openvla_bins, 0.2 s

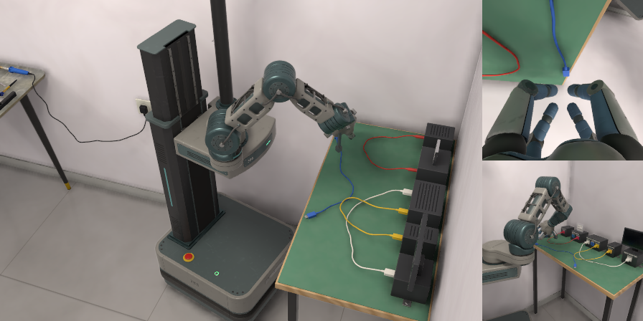R 362 -131 2075, 16 4 99, -65 -75 13, 32, tips 0 -26 158, 26 0 158, 0 26 157, -26 0 157. Camera 1401, -6 -74 -67

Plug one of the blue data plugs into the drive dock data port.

123 128 133 129 122 122 52 128 128 128 128 128 128 128 128 128 128 128 128
